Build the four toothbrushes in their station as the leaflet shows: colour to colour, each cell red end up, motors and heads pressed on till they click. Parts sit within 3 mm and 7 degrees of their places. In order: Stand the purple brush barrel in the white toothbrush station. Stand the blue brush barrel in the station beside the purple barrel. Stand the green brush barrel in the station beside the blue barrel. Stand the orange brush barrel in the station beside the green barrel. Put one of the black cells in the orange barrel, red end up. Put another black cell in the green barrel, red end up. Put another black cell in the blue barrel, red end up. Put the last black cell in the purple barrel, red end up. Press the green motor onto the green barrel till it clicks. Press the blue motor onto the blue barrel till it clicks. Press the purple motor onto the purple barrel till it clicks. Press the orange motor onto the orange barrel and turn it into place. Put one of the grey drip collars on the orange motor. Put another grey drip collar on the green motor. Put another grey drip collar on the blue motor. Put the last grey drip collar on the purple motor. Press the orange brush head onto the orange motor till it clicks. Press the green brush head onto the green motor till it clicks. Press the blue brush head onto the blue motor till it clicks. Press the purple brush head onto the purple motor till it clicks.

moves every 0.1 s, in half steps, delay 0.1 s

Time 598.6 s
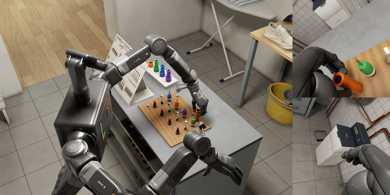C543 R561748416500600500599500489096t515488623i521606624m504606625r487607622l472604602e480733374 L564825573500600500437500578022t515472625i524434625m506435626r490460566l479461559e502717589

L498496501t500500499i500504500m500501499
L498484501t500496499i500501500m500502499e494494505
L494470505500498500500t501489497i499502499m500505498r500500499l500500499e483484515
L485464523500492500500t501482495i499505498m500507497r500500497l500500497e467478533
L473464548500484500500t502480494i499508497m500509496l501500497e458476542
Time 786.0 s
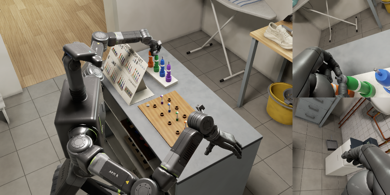C543 R566748442500600500600500505096t515488623i521606624m504606625r487607622l472604602e493733388 L505805691500600500442500419005t518468607i518440608m507455564r490458558l478459552e424740632

hold
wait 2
Lt499499499i501504498
L497498497t500499500i500501500
Lt500501500i500499500
L498496499t500502500i500499500
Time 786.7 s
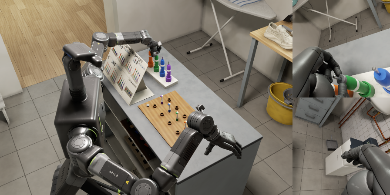C543 R566748442500600500600500505096t515488623i521606624m504606625r487607622l472604602e493733388 L505806691500600500442500419006t517468606i518439608m507455564r490458558l478459552e424740632

L500494497t500503500i500498499
L500488497t500503501i500498500
L498472499t500506501i499494500m500500502r500500501l500500501
L500456494t499510500i498489500m500501505r500501504
L508446481500498500500t499508499m500500506l501502505
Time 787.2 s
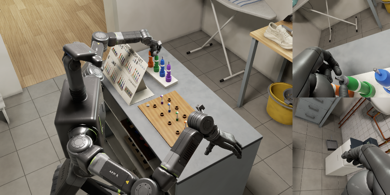C543 R566748443500600500600500505096t515488623i521606624m504606625r487607622l472604602e493733388 L505802691500600500442500419014t517474607i518434608m507455565r490458558l478459553e423739632

L521446466500496500500m500500506
L539466442500494500500m500500505r500500502l500500503
L555490423500490500500r500500502l500500503
L563506414500488500500r500500502l500500502
L561514413500486500500m500500501r500500502
